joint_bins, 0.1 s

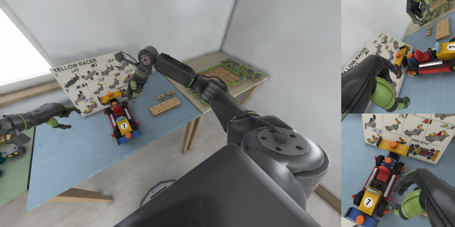R joints 65 32 -51 87 74 -84 54, 538 -95 189, -38 46 -80, 92 6 -40, 23, tips 15 28 125, 24 66 126, 6 66 125, -10 41 66, -22 40 59. L joints 82 55 -91 90 117 -31 -41, 574 173 173, 22 -26 -94, -52 79 -34, 38, tips 15 -10 124, 15 -83 125, 6 -44 74, -10 -40 66, -22 -39 60. Torso joints 370. Base. Camera 88 -40 592, 53 -33 -78, -53 -85 0

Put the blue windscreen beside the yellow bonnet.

126 128 133 115 140 125 117 84 128 127 128 128 130 128 128 130 128 128 128 128 128 128 128 128 130 129 129 128 127 128 105 128 128 128 128 128 128 128 128 128 128 128 128 128 128 128 129 128 128 128
